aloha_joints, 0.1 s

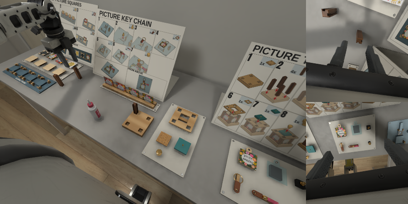R joints -23 133 31 113 -54 76 -141, 379 -270 265, 0 0 -100, 0 -100 0, 110. L joints 84 68 -88 49 -89 85 -109, 444 604 100, 0 0 -100, 100 0 0, 40. Torso joints 379. Base. Head 25 50. Camera 110 33 462, 58 27 -77, 42 -91 0
[1.458, 1.186, -1.542, 0.849, -1.548, 1.485, -1.908, 0.37, -0.409, 2.314, 0.537, 1.976, -0.941, 1.326, -2.464, 1.00, 0.379, 0.000, 0.000, 0.000, 0.436, 0.874]

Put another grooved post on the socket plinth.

[1.442, 1.173, -1.545, 0.822, -1.548, 1.463, -1.922, 0.37, -0.409, 2.314, 0.537, 1.976, -0.940, 1.327, -2.464, 1.00, 0.379, 0.000, 0.000, 0.000, 0.435, 0.874]
